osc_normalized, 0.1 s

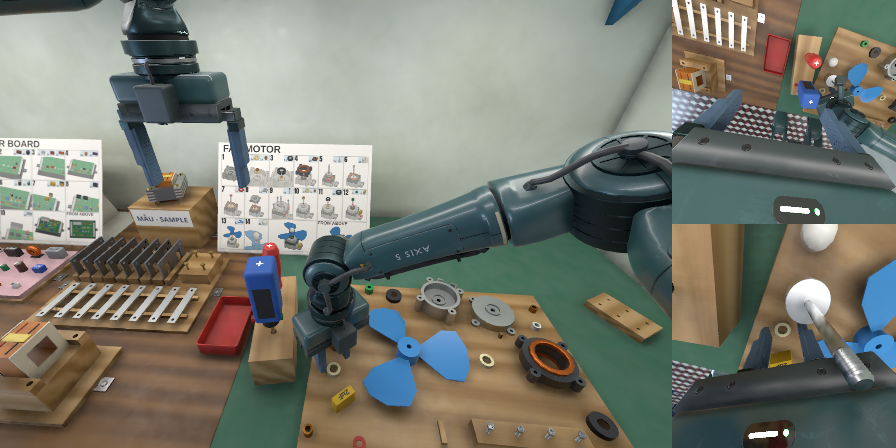R 402 23 42, 1 -1 -100, 58 -82 2, 36. L 459 205 346, 0 0 -100, 0 -100 0, 110. Base. Camera 118 5 495, 84 4 -54, 5 -100 0

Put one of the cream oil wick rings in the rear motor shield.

[-0.016, -0.001, -0.016, 0.000, 0.000, 0.000, 0.34, 0.000, 0.000, 0.000, 0.000, 0.000, 0.000, -1.00, 0.000, 0.000, 0.000]
